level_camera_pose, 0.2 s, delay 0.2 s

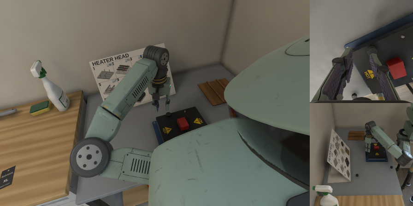R -23 486 476, 0 100 0, 98 0 -19, 35. Base. Camera 1459, -8 69 72, 99 11 0
R494621369500600500598500481035 B500500500

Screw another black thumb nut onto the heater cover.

R472627373500600500586500551037
